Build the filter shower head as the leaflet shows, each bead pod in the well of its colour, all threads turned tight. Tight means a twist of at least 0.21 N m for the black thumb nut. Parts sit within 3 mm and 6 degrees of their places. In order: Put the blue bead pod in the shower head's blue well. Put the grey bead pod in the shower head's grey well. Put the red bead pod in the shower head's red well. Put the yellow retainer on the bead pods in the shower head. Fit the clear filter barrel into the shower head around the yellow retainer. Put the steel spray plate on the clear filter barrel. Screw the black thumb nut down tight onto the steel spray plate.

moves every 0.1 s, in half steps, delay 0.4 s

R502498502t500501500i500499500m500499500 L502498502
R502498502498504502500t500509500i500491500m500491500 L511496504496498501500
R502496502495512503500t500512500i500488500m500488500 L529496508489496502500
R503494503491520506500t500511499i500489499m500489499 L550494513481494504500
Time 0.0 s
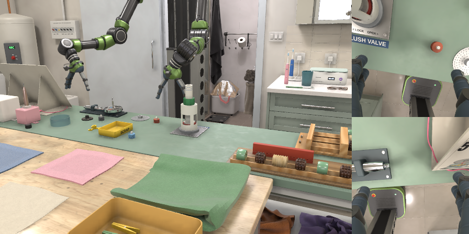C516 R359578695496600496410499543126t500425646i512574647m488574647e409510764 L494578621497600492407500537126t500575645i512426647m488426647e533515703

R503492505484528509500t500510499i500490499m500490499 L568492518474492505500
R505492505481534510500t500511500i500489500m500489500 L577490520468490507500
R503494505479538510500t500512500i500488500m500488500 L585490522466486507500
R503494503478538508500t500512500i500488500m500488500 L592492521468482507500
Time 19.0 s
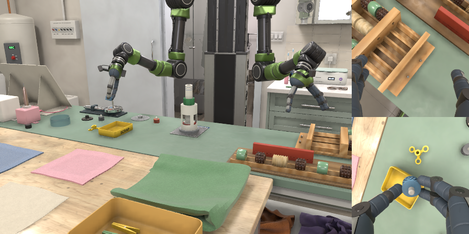C516 R422571611473592472502530596022t500480645i512519646m488519646e502554694 L625574545507587451401500487126t500575645i512426647m488426647e613554652

R478496602511540478500
R479504600513538476500
R479510600514536472500
R480520602514536472500
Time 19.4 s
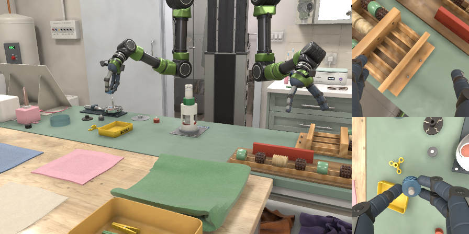C516 R418568630473594479530529591022t500480645i512519646m488519646e507555698 L625574545507587451401500487126t500575645i512426647m488426647e613554652

R479532608514534470500
R482544603514530474500
R486558585510524480500
R490566557507518485500
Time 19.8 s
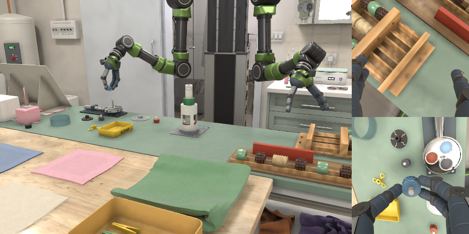C516 R415569648484598490553517583022t500480645i512519646m488519646e504555697 L625574545507587451401500487126t500575645i512426647m488426647e613554652

R496576530
R500576510
R502566502
R502546500
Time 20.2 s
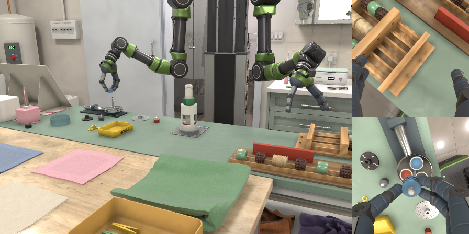C516 R412577664498600499569502573022t500480645i512519646m488519646e503555697 L625574545507587451401500487126t500575645i512426647m488426647e613554652

hold
hold
hold
hold
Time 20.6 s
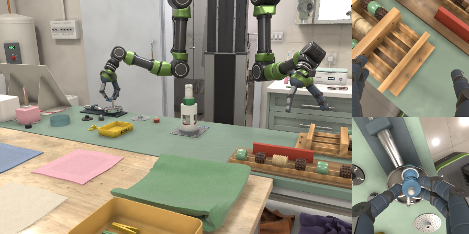C516 R411590667501600500571499571022t500480645i512519646m488519646e505555697 L625574545507587451401500487126t500575645i512426647m488426647e613554652

R500502502
R500508502
R500510502
R500510502
R500510502
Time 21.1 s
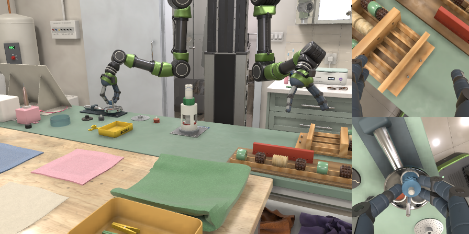C516 R411592666500600500571500571022t500480645i512519646m488519646e506555697 L625574545507587451401500487126t500575645i512426647m488426647e613554652

R500512502
R502512502
R502510502
R502510502
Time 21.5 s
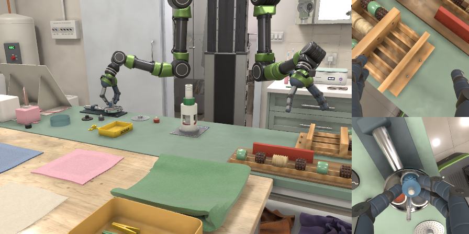C516 R411594667500600500571500571022t500480645i512519646m488519646e506555697 L625574545507587451401500487126t500575645i512426647m488426647e613554652

R502510502
R502508500
hold
hold
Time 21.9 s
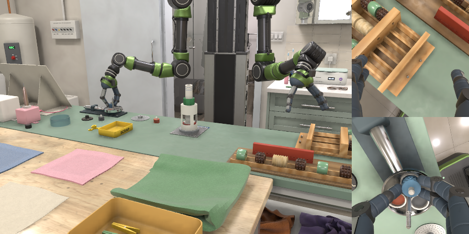C516 R411596667500600500571500571022t500480645i512519646m488519646e506555697 L625574545507587451401500487126t500575645i512426647m488426647e613554652

hold
hold
R500500502
hold
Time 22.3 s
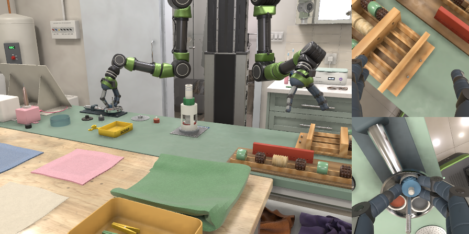C516 R411597667500600500571500571022t500480645i512519646m488519646e507555697 L625574545507587451401500487126t500575645i512426647m488426647e613554652

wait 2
Rt500504499i500497499m500496499
Rt500501500i500499500m500499500
Rt500499500i500501500m500501500
Rt500498500i500503500m500503500
R502502500t500497500i500503500m500503500
Ri500503500
hold
Ri500503501
R500490502
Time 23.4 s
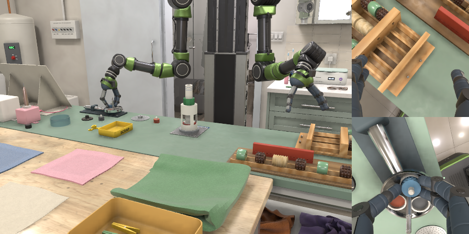C516 R411597667500600500571500571026t500478645i512521646m488521646e506555697 L625574545507587451401500487126t500575645i512426647m488426647e613554652

R500470502i500504501
R500444502t500497500i500507500m500505500
R500420502500498502500t500496500i500504500
R497408493499496506500t500496500
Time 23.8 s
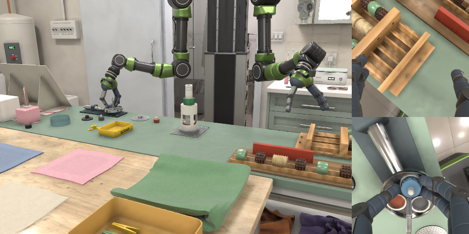C516 R411597666500600500571499571029t500476645i512522646m488523646e507555697 L625574545507587451401500487126t500575645i512426647m488426647e613554652

R491410476495490513500
R486424452492482521500
R482448431490476527500
R479478414491472525500
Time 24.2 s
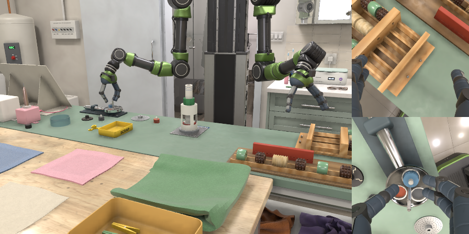C516 R411585666499600500570501571037t500473645i512527646m488527647e504555697 L625574545507587451401500487126t500575645i512426647m488426647e613554652

R479512406496468511500
R481540406503466497500
R483562415510468484500
R486572430513474478500
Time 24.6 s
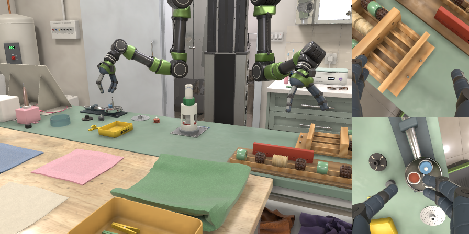C516 R408575655485599494559513579039t500471645i512527646m488527647e502554696 L625574545507587451401500487126t500575645i512426647m488426647e613554652

R492576449511480478500
R496564469508488483500
R501540486504494491500
hold
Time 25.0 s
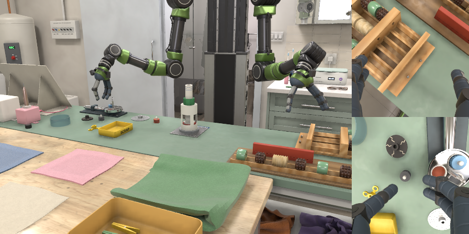C516 R404584639493600497544506590039t500471645i512527646m488527647e492553691 L625574545507587451401500487126t500575645i512426647m488426647e613554652

hold
hold
hold
R500520502
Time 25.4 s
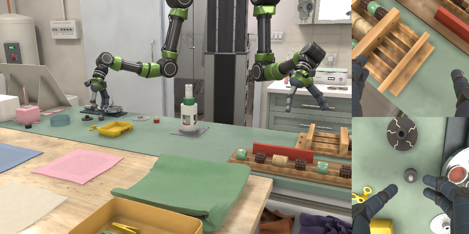C516 R404593635501600500539499592039t500471645i512527646m488527647e487552688 L625574545507587451401500487126t500575645i512426647m488426647e613554653

R500538502
R502550502
R502546500498500502500
R502538500
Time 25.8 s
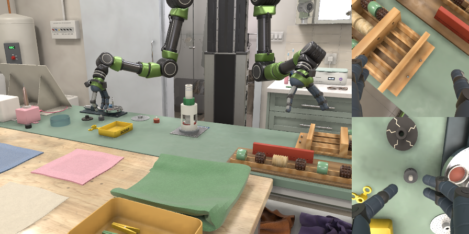C516 R404594635500600500539500592039t500471645i512527646m488527647e487552688 L625574545507587451401500487126t500575645i512426647m488426647e613554653

R502528502
hold
R502506502
hold
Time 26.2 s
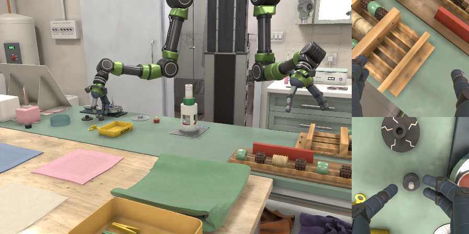C516 R404602635500600500539500592039t500471645i512527646m488527647e488552689 L625574545507587451401500487126t500575645i512426647m488426647e613554652

Rt500503500i500496500m500496500
Rt500508500i500493500m500493500
Rt500503500i500498500m500497500
Rt500501500i500498500m500498500
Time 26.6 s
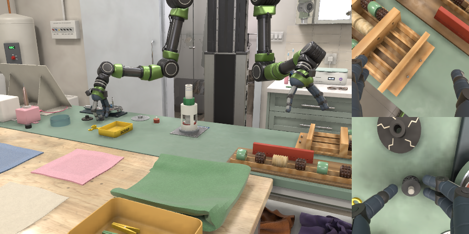C516 R404604635500600499539501592039t500471645i512527646m488527647e489552689 L625574545507587451401500487126t500575645i512426647m488426647e613554652

Rt500504500i500496500m500495500
Rt500504500
Rt500504500i500495500
Rt500501500i500499500m500499500
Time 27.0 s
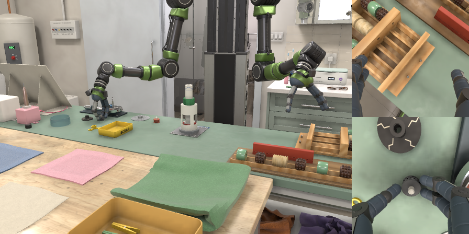C516 R404604635500600499539501592030t500476645i512523646m488523647e489552689 L625574545507587451401500487126t500575645i512426647m488426647e613554652

Rt500504499i500498499m500497499
Rt500507497i500495498m500495498
Rt500508497m500494498
Rt500508498i500493498m500493498
hold
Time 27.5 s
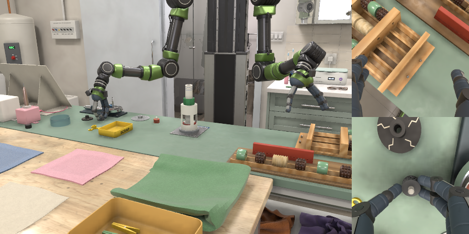C516 R404604635500600499539501592024t500479645i512520647m488519647e489552689 L625574545507587451401500487126t500575645i512426647m488426647e613554652

hold
R502474502
R503448505499498504500
R513418515493494513500
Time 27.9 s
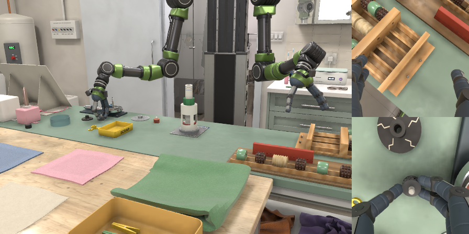C516 R404604635500600499539501592022t500480645i512520646m488519646e489552689 L625574545507587451401500487126t500575645i512426647m488426647e613554652

R526404530489488522500
R539398549486484528500
R548400563488480528500
R553412577498478512500
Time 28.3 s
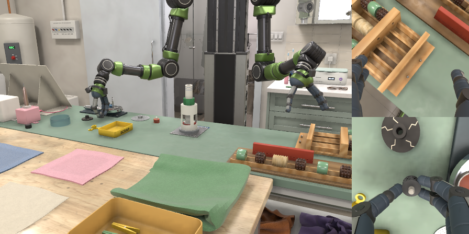C516 R404597636497600498538503593022t500480645i512519646m488519646e490553690 L625574545507587451401500487126t500575645i512426647m488426647e613554653

R554430583510478492500
R550466584517480477500
R544500581518484473500
R532534560513490476500
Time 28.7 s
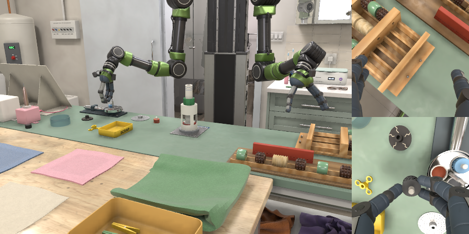C516 R412580645483598490526514596022t500480645i512519646m488519646e503554696 L625574546507587451401500487126t500575645i512426647m488426647e613554653

R520556539510494484500
R510574519
R505580507
R502570502
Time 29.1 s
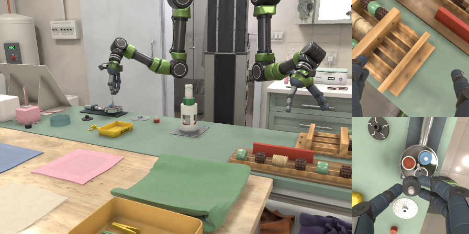C516 R420577659496600498517503599022t500480645i512519646m488519646e503555697 L625574545507587451401500487126t500575645i512426647m488426647e613554652

R502552502
R502528502
R502512502
hold
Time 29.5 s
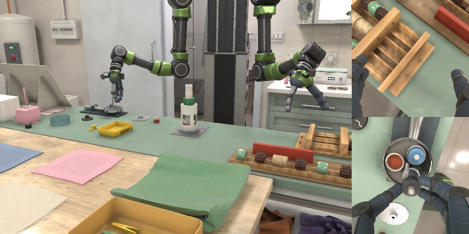C516 R421591661500600501516499599022t500480645i512519646m488519646e505555697 L625574545507587451401500487126t500575645i512426647m488426647e613554652

hold
hold
hold
R500500500
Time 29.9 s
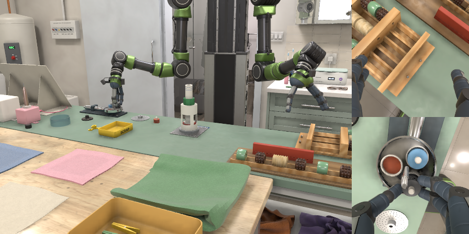C516 R421594661500600501516500599022t500480645i512519646m488519646e506555697 L625574545507587451401500487126t500575645i512426647m488426647e613554652

R500504502
R502508502
R502512502
R502512502
R500510500
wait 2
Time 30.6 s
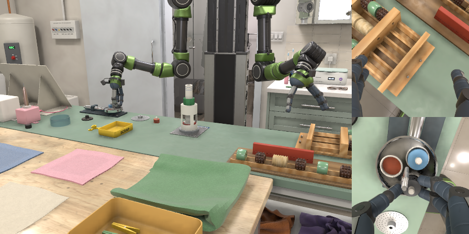C516 R421596661500600501516500599022t500480645i512519646m488519646e507555698 L625574545507587451401500487126t500575645i512426647m488426647e613554652

R502500502
hold
hold
hold
hold
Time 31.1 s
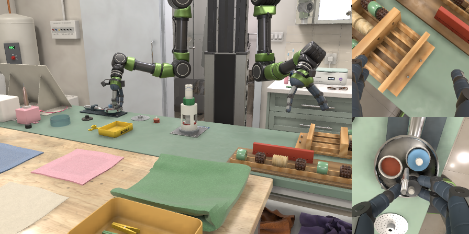C516 R421597661500600501516499599022t500480645i512519646m488519646e507555698 L625574545507587451401500487126t500575645i512426647m488426647e613554652

hold
Rt500504499i500497499m500497499
Rt500501500i500500501m500500501
Rt500499500i500502500m500502500
Rt500497500i500503500m500503500
Rt500496500i500504500m500505500
R500498500i500503500m500503500
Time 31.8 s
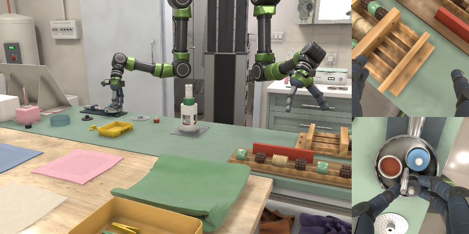C516 R421597661500600501516499599022t500480645i512520646m488519646e507555698 L625574545507587451401500487126t500575645i512426647m488426647e613554652

Rm500503500
hold
R500486502
R502462502
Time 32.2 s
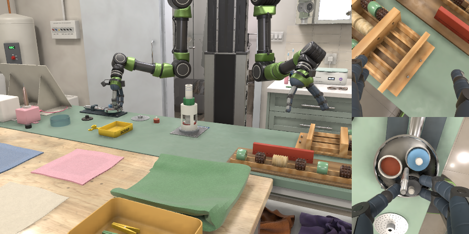C516 R421597661500600501516499599029t500476645i512523647m488521646e507555698 L625574545507587451401500487126t500575645i512426647m488426647e613554652

R500434500498498502500t500497500i500503500m500504500
R500412498498496502500m500504500
R504404480494492507500t500497500i500503500
R508408453489488514500
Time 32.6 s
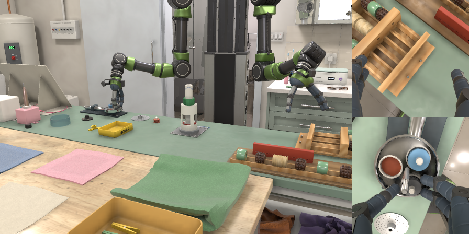C516 R421596661500600501516499599032t500475646i512524647m488524646e506555697 L625574545507587451401500487126t500575645i512426647m488426647e613554652

R516424426483482523500
R523442409478478526500
R533458403477474530500
R542468400477472530500
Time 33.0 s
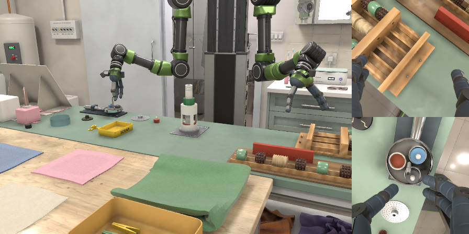C516 R421581659497600498513502599038t500472646i512527647m488527646e504555697 L625574545507587451401500487126t500575645i512426647m488426647e613554652

R555478403480468528500
R567482406481466524500
R581486409484462519500
R592490413489460512500
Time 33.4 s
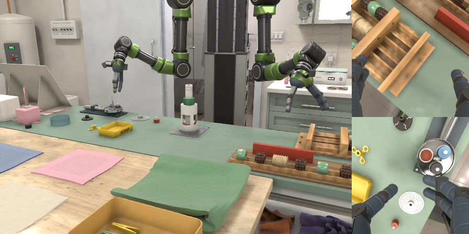C516 R425571642482597485498515599039t500471646i512528647m488527646e509555698 L625574545507587451401500487126t500575645i512426647m488426647e613554652

R603492420492458507500
R609494427496458501500
R616496437498458502500
R621496448498458500500
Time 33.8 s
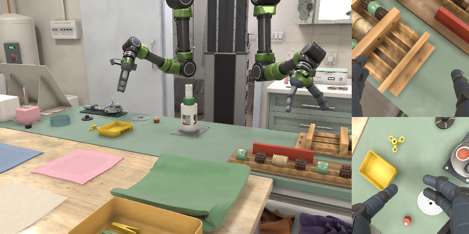C516 R437568625473592470474523594039t500471646i512528647m488527646e514554702 L625574545507587451401500487126t500575645i512426647m488426647e613554652

R625498461498460500500
R628500474496460499500
R631506491497462497500
R629516511499464494500
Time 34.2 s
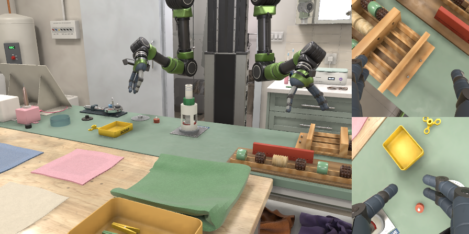C516 R457567612479590462451524584039t500471646i512528647m488527646e514554706 L625574545507587451401500487126t500575645i512426647m488426647e613554652

R620530533499466494500
R607548555497470493500
R594562569495472495500
R584574575492474498500
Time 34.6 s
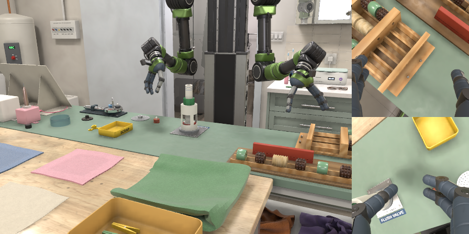C516 R480567607489590457433525570039t500471646i512528647m488527646e516553713 L625574545507587451401500487126t500575645i512426647m488426647e613554652

R579578564492478500500
R577576543491484502500
R561558523493488503500
R537534510
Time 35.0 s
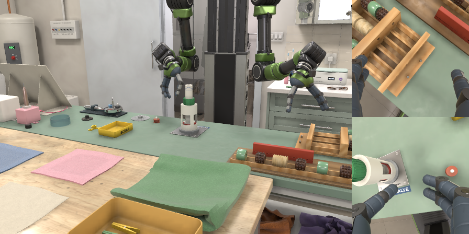C516 R499576616499589455422528556039t500471646i512528647m488527646e522548730 L625574545507587451401500487126t500575645i512426647m488426647e613554652

hold
hold
hold
hold
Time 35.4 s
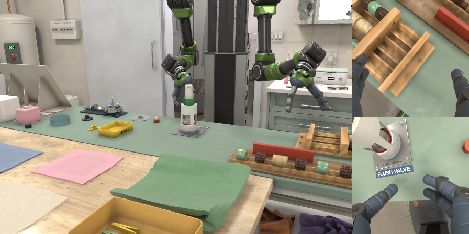C516 R511588623503587451416529546039t500471646i512528647m488527646e521543741 L625574545507587451401500487126t500575645i512426647m488426647e613554652

hold
hold
R497498503
hold
hold
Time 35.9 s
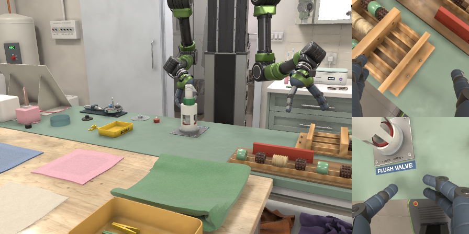C516 R512589623503587450416529546039t500471646i512528647m488527646e520543741 L625574545507587451401500487126t500575645i512426647m488426647e613554652

hold
L500498502
R500492500e500492500 L500490502e500492500
R500476500e500476500 L500474502e500476500
R500458502e500460500 L500456502e500460500
R500442502e502450500 L500442502e500450498
R500438502e502448500 L500438502e501448496
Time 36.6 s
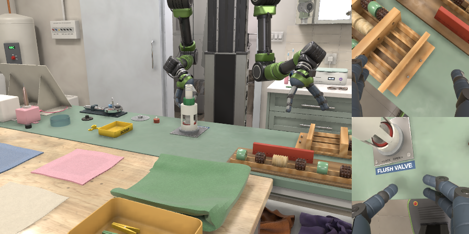C516 R512588623503587450416529546039t500471646i512528647m488527646e521542741 L625574545507587451401500487126t500575645i512426647m488426647e613554652

R500440502e500448500 L500440502e501448496
R500444502e500448500 L500444502e500450498
R500448502e500448500 L500448502e500450500
R500450502e500448500 L500450502e500450500
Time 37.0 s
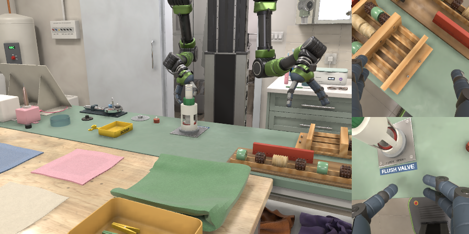C516 R512581623503587450416529546039t500471646i512528647m488527646e521535741 L625566545507587451401500487126t500575645i512426647m488426647e613546652

R500452502e500448500 L500452502e500450500
R500460502e500450500 L500458502e499450504
R500474502e500462500 L500474502e499462504
hold
